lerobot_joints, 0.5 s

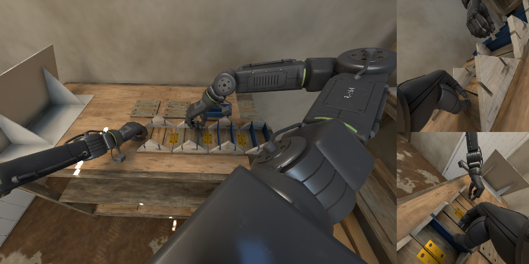R joints 27 98 -41 125 104 -43 -26, 384 -318 96, -4 -1 -100, 66 75 -3, 14, tips 13 26 104, 18 52 105, 3 52 105, -11 53 102, -23 55 91. L joints 92 4 -126 74 44 11 54, 535 -163 37, 10 -41 -91, -22 88 -42, 0, tips 13 -30 104, 13 -49 105, 5 -37 62, -8 -34 56, -18 -33 50. Torso joints 722. Base. Head -44 50. Camera 106 -56 527, 45 -44 -77, -70 -72 0
{"right_j1.pos": 27.3, "right_j2.pos": 97.7, "right_j3.pos": -41.0, "right_j4.pos": 125.3, "right_j5.pos": 104.1, "right_j6.pos": -42.7, "right_j7.pos": -26.2, "right_grip.pos": 18, "right_thumb_x.pos": 12.8, "right_thumb_y.pos": 25.6, "right_thumb_z.pos": 104.3, "right_index_x.pos": 17.7, "right_index_y.pos": 52.3, "right_index_z.pos": 104.8, "right_middle_x.pos": 3.4, "right_middle_y.pos": 52.5, "right_middle_z.pos": 105.3, "right_ring_x.pos": -10.6, "right_ring_y.pos": 52.8, "right_ring_z.pos": 101.7, "right_little_x.pos": -23.5, "right_little_y.pos": 54.8, "right_little_z.pos": 91.3, "left_j1.pos": 91.6, "left_j2.pos": 4.4, "left_j3.pos": -126.0, "left_j4.pos": 74.2, "left_j5.pos": 43.8, "left_j6.pos": 10.9, "left_j7.pos": 53.5, "left_grip.pos": 0, "left_thumb_x.pos": 12.8, "left_thumb_y.pos": -29.9, "left_thumb_z.pos": 104.2, "left_index_x.pos": 13.3, "left_index_y.pos": -48.7, "left_index_z.pos": 105.1, "left_middle_x.pos": 5.4, "left_middle_y.pos": -36.6, "left_middle_z.pos": 62.4, "left_ring_x.pos": -8.2, "left_ring_y.pos": -33.6, "left_ring_z.pos": 55.6, "left_little_x.pos": -18.1, "left_little_y.pos": -32.6, "left_little_z.pos": 50.1, "t1.pos": 722.0, "forward.pos": 0.0, "left.pos": 0.0, "turn_left.pos": 0.0, "pan.pos": -44.3, "tilt.pos": 50.4}

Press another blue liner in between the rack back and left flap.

{"right_j1.pos": 27.8, "right_j2.pos": 105.5, "right_j3.pos": -39.6, "right_j4.pos": 124.1, "right_j5.pos": 99.8, "right_j6.pos": -38.4, "right_j7.pos": -5.8, "right_grip.pos": 17, "right_thumb_x.pos": 12.8, "right_thumb_y.pos": 25.1, "right_thumb_z.pos": 104.1, "right_index_x.pos": 17.7, "right_index_y.pos": 52.0, "right_index_z.pos": 105.0, "right_middle_x.pos": 3.4, "right_middle_y.pos": 52.2, "right_middle_z.pos": 105.1, "right_ring_x.pos": -10.6, "right_ring_y.pos": 52.9, "right_ring_z.pos": 101.7, "right_little_x.pos": -23.4, "right_little_y.pos": 54.8, "right_little_z.pos": 91.3, "left_j1.pos": 91.1, "left_j2.pos": 4.2, "left_j3.pos": -126.3, "left_j4.pos": 73.6, "left_j5.pos": 43.7, "left_j6.pos": 11.1, "left_j7.pos": 53.5, "left_grip.pos": 16, "left_thumb_x.pos": 10.1, "left_thumb_y.pos": -16.8, "left_thumb_z.pos": 106.4, "left_index_x.pos": 13.0, "left_index_y.pos": -48.7, "left_index_z.pos": 105.4, "left_middle_x.pos": 4.9, "left_middle_y.pos": -36.5, "left_middle_z.pos": 62.3, "left_ring_x.pos": -8.3, "left_ring_y.pos": -33.7, "left_ring_z.pos": 55.9, "left_little_x.pos": -17.9, "left_little_y.pos": -32.6, "left_little_z.pos": 50.1, "t1.pos": 721.6, "forward.pos": 0.0, "left.pos": -0.1, "turn_left.pos": 0.0, "pan.pos": -44.3, "tilt.pos": 50.4}
